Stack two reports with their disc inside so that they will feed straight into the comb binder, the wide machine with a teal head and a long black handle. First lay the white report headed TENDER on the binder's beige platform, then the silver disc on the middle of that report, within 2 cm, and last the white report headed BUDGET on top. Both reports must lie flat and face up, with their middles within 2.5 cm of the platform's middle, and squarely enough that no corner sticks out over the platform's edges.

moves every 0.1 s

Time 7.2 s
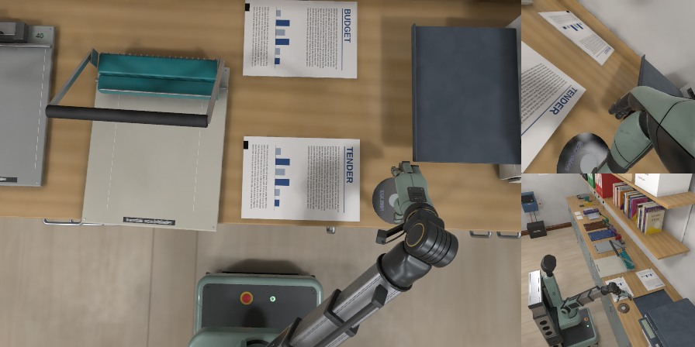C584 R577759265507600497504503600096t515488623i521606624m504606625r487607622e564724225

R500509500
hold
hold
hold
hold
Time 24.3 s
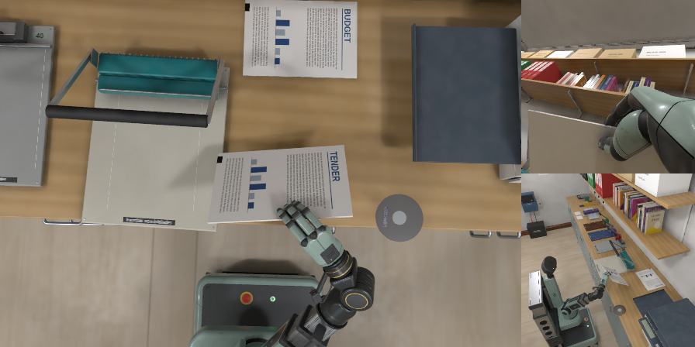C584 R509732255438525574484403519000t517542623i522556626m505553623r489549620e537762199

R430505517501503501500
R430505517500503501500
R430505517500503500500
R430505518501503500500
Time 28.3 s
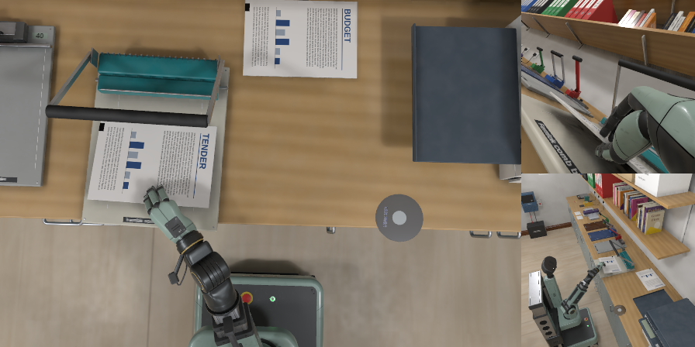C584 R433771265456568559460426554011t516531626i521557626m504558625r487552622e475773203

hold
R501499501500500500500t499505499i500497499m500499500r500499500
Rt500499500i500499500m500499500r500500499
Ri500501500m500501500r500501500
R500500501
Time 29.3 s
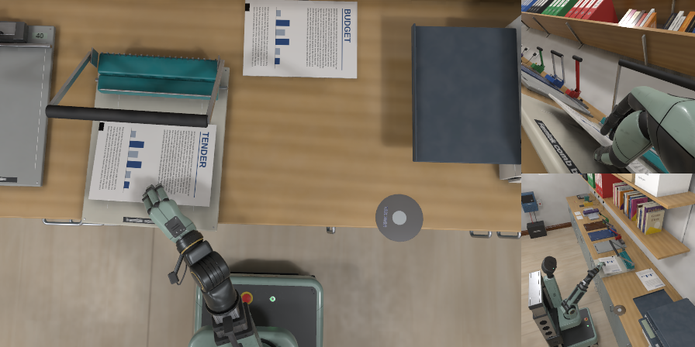C584 R433771265456568559459426554021t516526625i521562626m504562625r487558622e475773203

Rt499503498r500506500
R501499498t499504499
R500499494499500500500t499504499i500499499
R500500490
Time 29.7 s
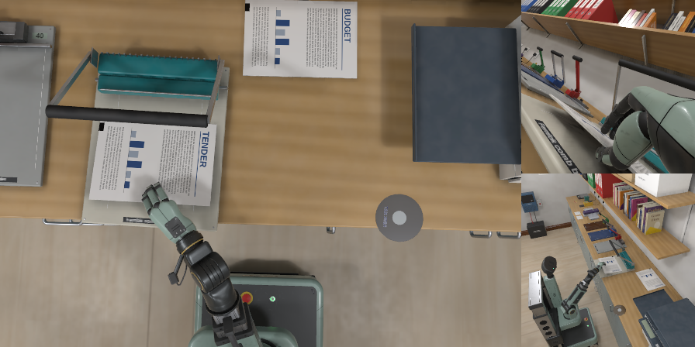C584 R433771264456568559459427554019t515529624i521563626m504563625r487563622e475773203

R500500487498500499500t499503500
R500500486t500503500
R499498484498500499500
R499492484
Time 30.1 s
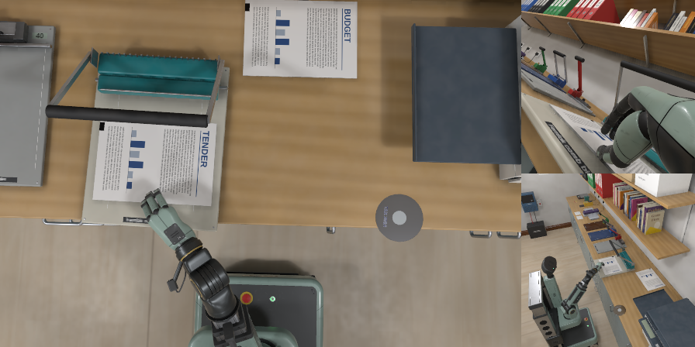C584 R433771260457569558459428556016t515531624i521562625m504563625r487563622e475772199

R499482485499500499500t501500500
R499479488
hold
R500491496
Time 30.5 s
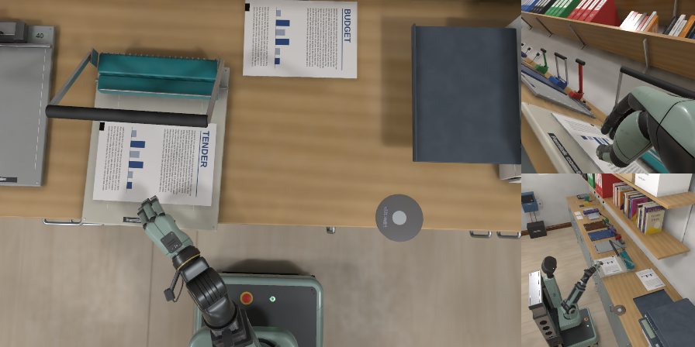C584 R432766256458570558458429556016t515532624i521562625m504563625r487563622e474768196

hold
hold
hold
hold
R522501507501502500500t500495501i500504501m500504500r500504500
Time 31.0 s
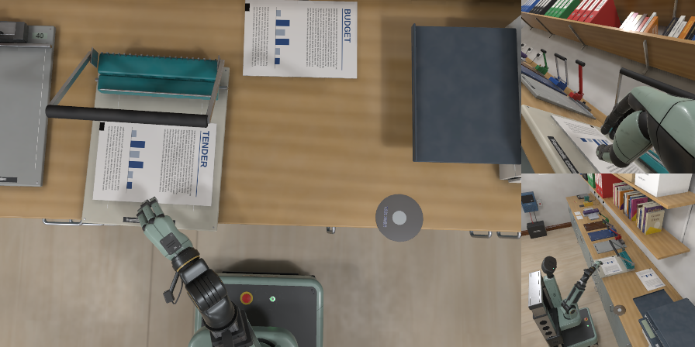C584 R432765255458570557458429556016t515532624i521562625m504563625r487563622e474767196

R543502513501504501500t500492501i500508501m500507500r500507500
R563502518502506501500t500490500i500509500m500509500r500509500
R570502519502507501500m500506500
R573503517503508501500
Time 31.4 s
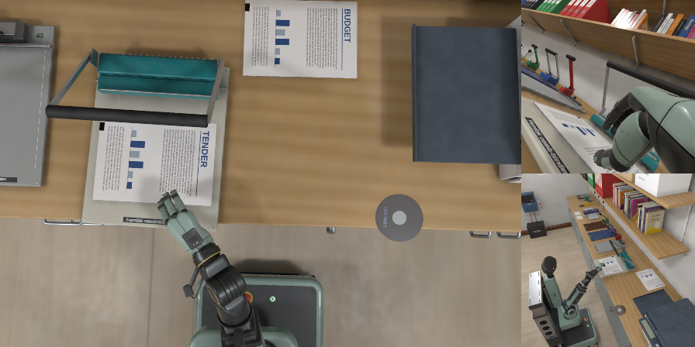C584 R448766259460569561462427557034t515522624i521571625m504572625r487572622e485769198

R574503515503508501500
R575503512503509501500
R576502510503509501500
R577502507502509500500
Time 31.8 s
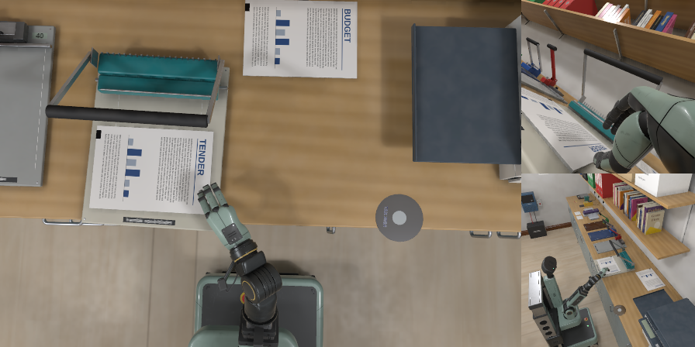C584 R470767263464566566467425558036t515521624i521572625m504572625r487573622e499771198

R577503505502509500500
R577503502502509500500
R576503500503509501500
R576503496503509501500
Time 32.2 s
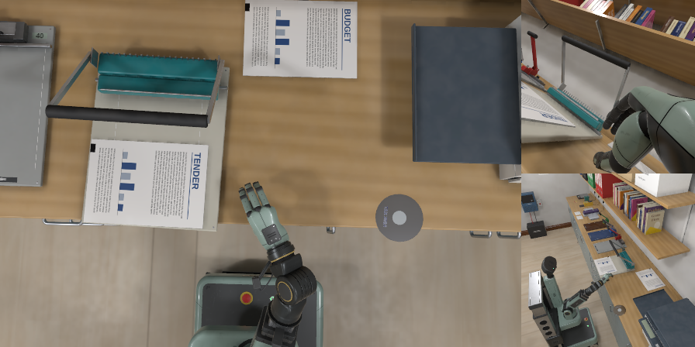C584 R494768264469564570473423558036t515521624i521572625m504572625r487573622e514773196

R576503494503509501500
R576503491502509501500
R575503488502509501500
R575503485502509500500
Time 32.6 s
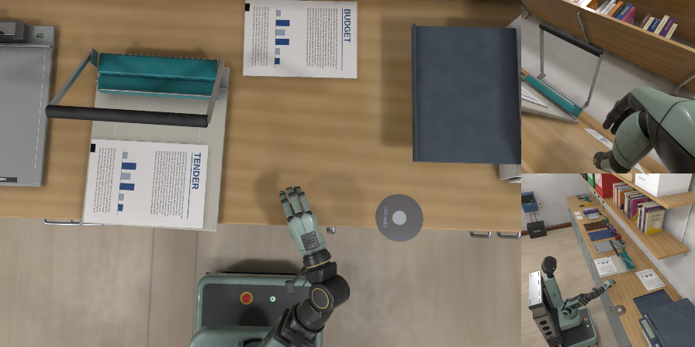C584 R517768262475561575479421558036t515521624i521572625m504572625r487573622e529775193

R574503483502508500500
R573503481503508500500
R573503478503508501500
R572503476502509501500
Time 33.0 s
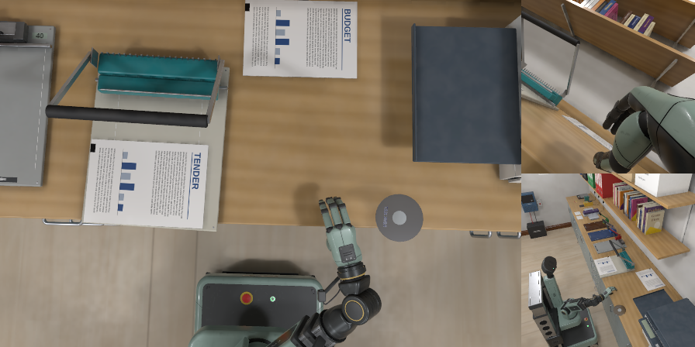C584 R540769256481559578485419557036t515521624i521572625m504572625r487573622e543776187

R571503473502508501500
R570503471502508501500
R570503469502508501500
R569502468502508501500
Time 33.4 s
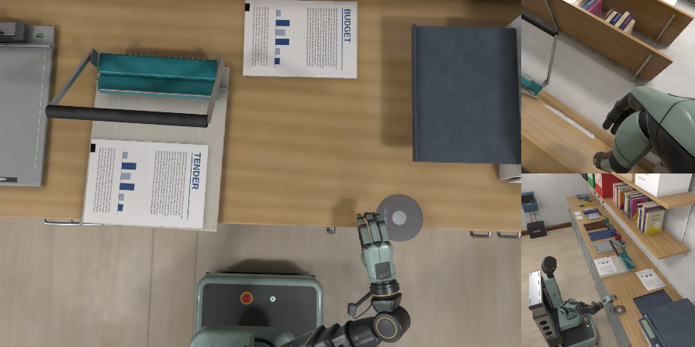C584 R562770247487557581490417556036t515521624i521572625m504572625r487573622e557778180

R567504466502508500500
R561510468504507501500
R552519471507506501500
R536531480511504501500
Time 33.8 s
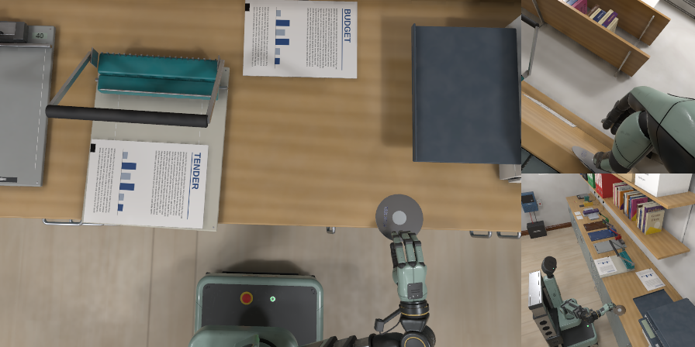C584 R581772236492553585495415553036t515521624i521572625m504572625r487573622e570781171

R521538488513503501500
R509531495510502501500
R503519499
hold
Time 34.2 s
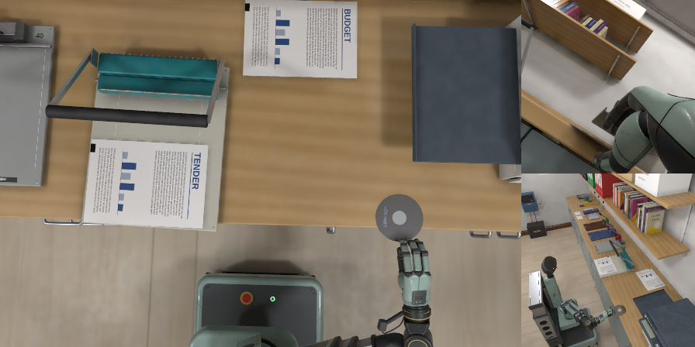C584 R586781233494542590497409542036t515521624i521572625m504572625r487573622e572794168

hold
hold
hold
R499500507t500502500i500499500m500498500r500497500
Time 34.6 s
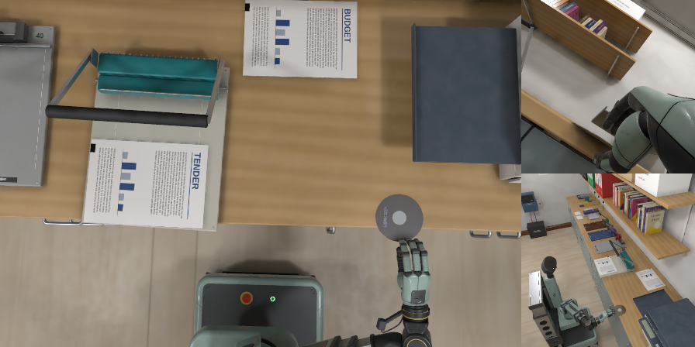C584 R586782233494542590497409542036t515521624i521572625m504572625r487573622e572795168

R499500514t500505500i500495500m500495500r500494500
R498500521m500495500
R499499522t500504500i500495500m500495500r500494500
R498499517t500503500i500495500m500495500r500494500
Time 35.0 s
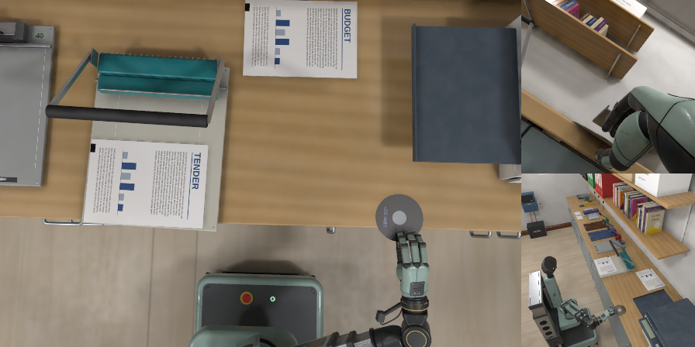C584 R586782239494542590497409542025t515526624i521567625m504567625r487566622e572794172

Rt500503500i500495500m500495500r500494500
Rt500503500i500495500m500495500r500494500
R500500502t500504500i500495500m500495500r500494500
Rt499504500i500495500m500495500r500494500
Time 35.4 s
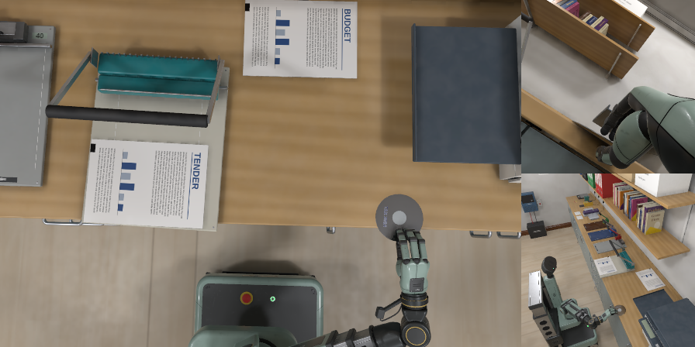C584 R586782241494542590497409542015t516530624i521560625m504560626r487558622e572794174

Rt499504500i500495500m500494500r501494499
Rt500504500i500495500m500494500r501494499
Rt500504500i500495500m500494500r500495500
Rt500504500i500495500m500499499r500497500
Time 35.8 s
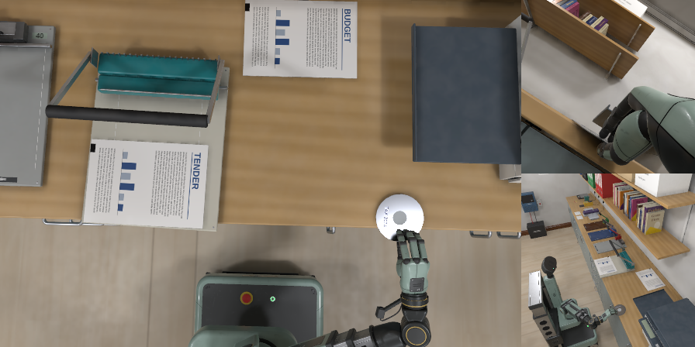C584 R586782241494542590497409542005t515534624i521555626m504555626r487552622e572794174

R500498501t500504500i500495500
R500489501501500500500t500503499i500498499m500497499
R500478502502500500500t501509497i499494497m500495499r500498499
R500467505503500500500t502514494i499492495m500494498r500498499
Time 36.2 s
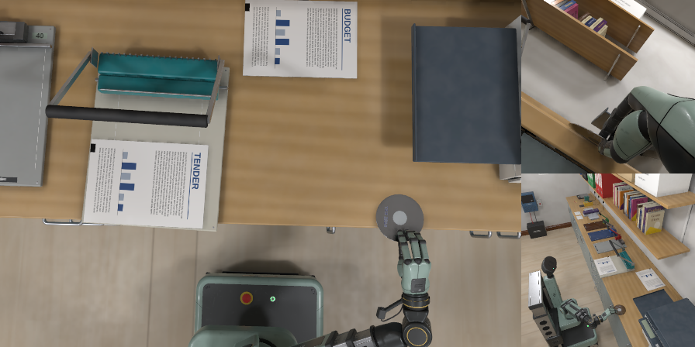C584 R586778241494541591497409541000t515538624i521552625m504552625r487551621e572793174

R500460509505500500500t502515495i499492496m500495498r500498499
R500455515506500501500i499491497m500495498
R500455519507500501500t501512496
R500465516i500489496m501495498
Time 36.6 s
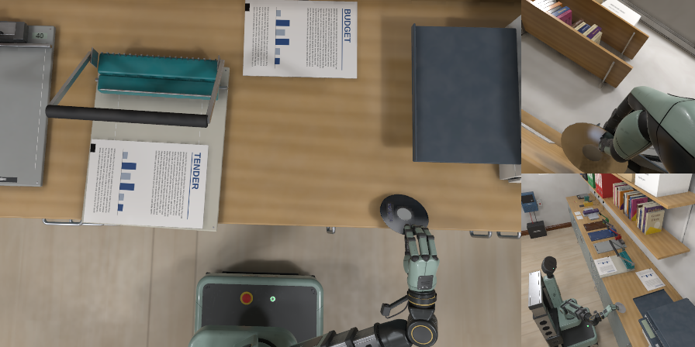C584 R586765245494536593498407536000t515540623i520552625m503551625r487550621e573784178

Rt501512496m501495498
R500491505
hold
hold
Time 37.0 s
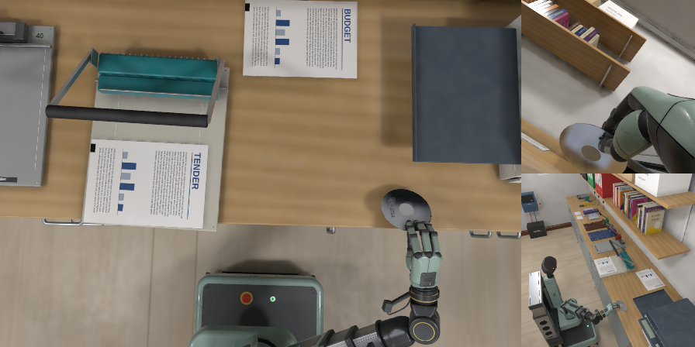C584 R586762247494534594498406534000t516540623i522551625m504550625r487550621e573781180

hold
R499512496
R499523492
R499531488
R499531488498500500500
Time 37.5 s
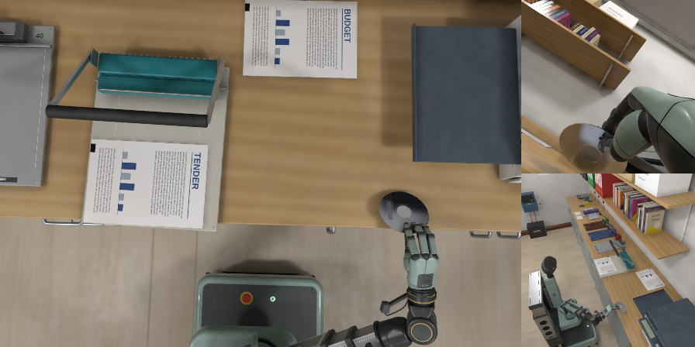C584 R586767245494534594498406534000t516540623i522551625m504550625r487550621e573786178

R500529489497500500500
R500526491496500499500
R500523494496500499500
R500521496495500499500
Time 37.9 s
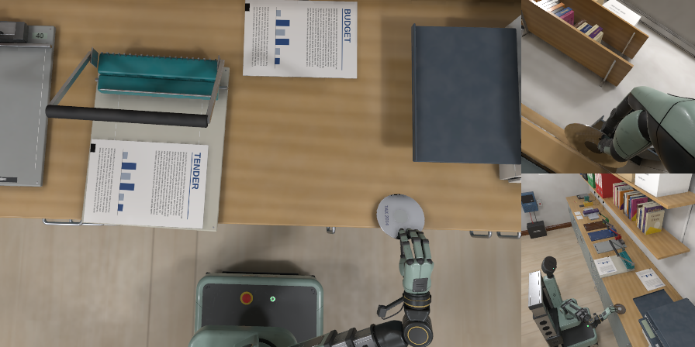C584 R586775242494537593498407537000t516539624i522551625m504550625r487550621e572792175

R500519497495500500500
R500517498495500500500
R500512499496500500500t500514494
R500507500
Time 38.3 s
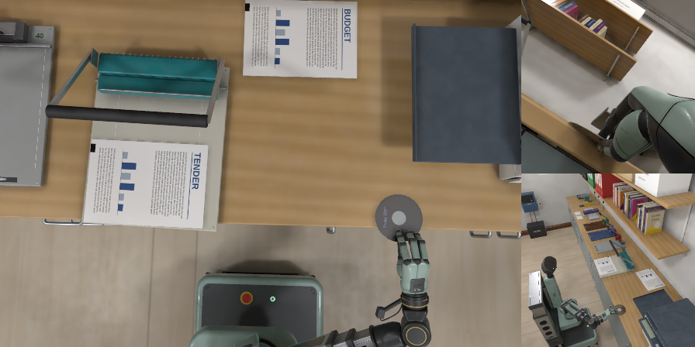C584 R586781241494541591497409541000t516538624i522550625m504551625r487550621e572794174

Rt500516494i498492497
hold
hold
R500500501500500500500t501515494m501493496
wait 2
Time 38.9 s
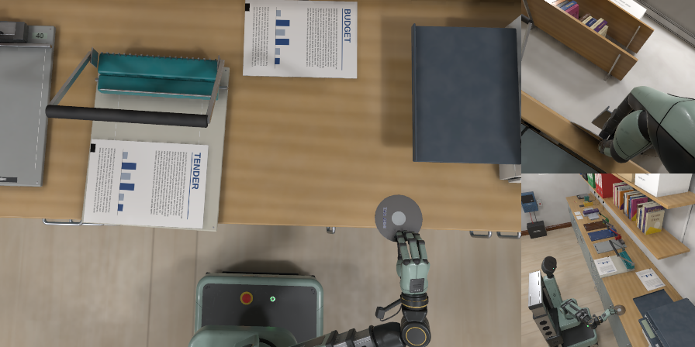C584 R586782240494541591497409541000t515538624i521551625m505552625r487550621e572795174

hold
R500500501500500500500
hold
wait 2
Rt500511497i500495498m500496498
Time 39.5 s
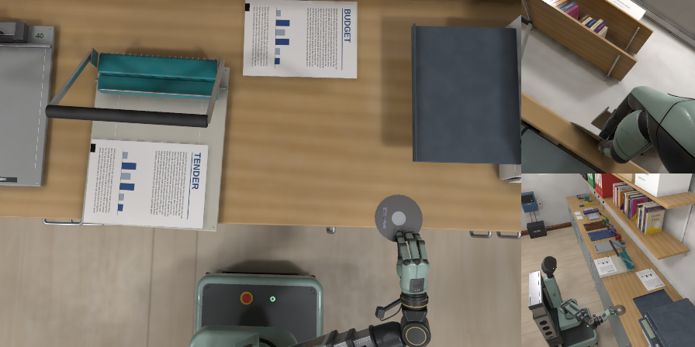C584 R586781240494540591497408540000t515538624i521551625m505551625r487550621e572795174

R500500501498500500500t500503499i500498499m500499499
Rt500499500i500501500m500501500r500501500
hold
Rt500499500i500501500m500501500r500502500
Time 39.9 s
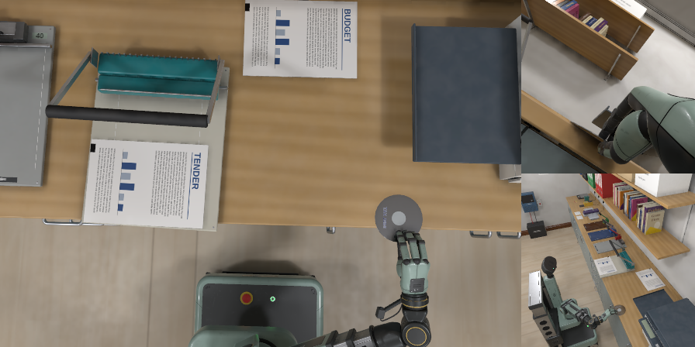C584 R586782240494542591497409541002t515536624i521552625m505553625r487551621e572794174

Ri500501500m500501500
Rt500497500i500503500m500504500r500504500
Rt500493500i500512500m500510500r500509500
Ri500514500r500509500
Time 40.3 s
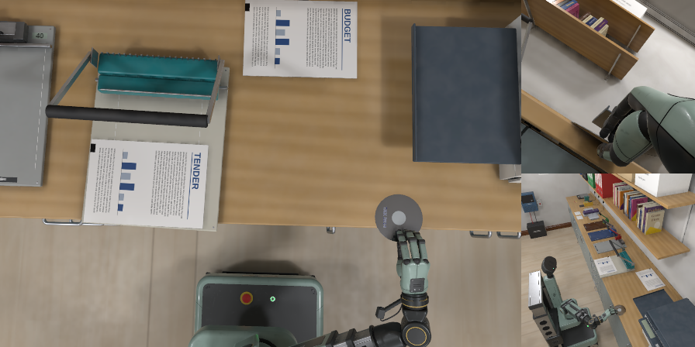C584 R586782241494542591497409542013t515531624i521559625m505559625r487557621e572794174

Rt500496500i500508500r500508501
Rt500499500m499502500r500505501
Rt500501500i500498500
hold
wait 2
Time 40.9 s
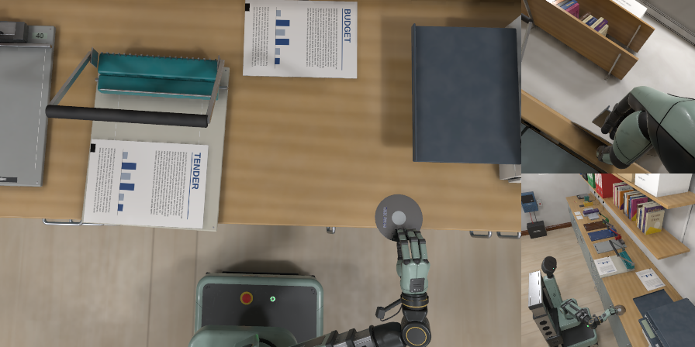C584 R586782241494542591497409542018t515530624i521563625m504563625r487564622e572794174

hold
R500500499
R500500491
R501498484499500500500
R501489480496500500500
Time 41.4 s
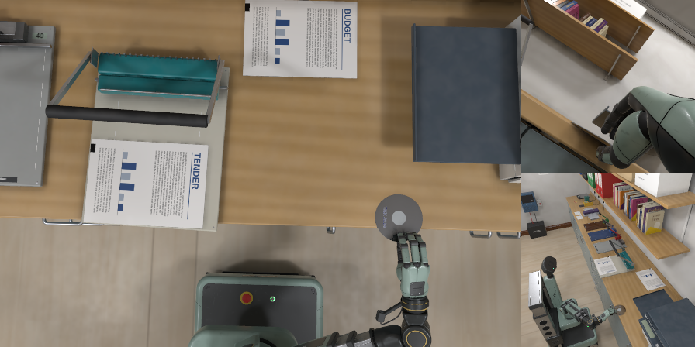C584 R586781238494542591497409542018t515530624i521563625m504563625r487564622e572794172

R499478483492500500500
R489469497488500499500
R477466512486500499500
R462473527488500499500
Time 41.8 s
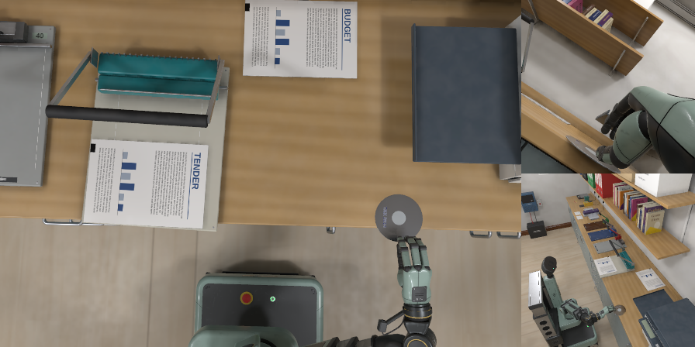C584 R582773237494553585497415553018t515530624i521563625m504563625r487564622e570784170

R451483537492500499500
R443491541495500500500
R439495542496500500500
R437497540496500500500
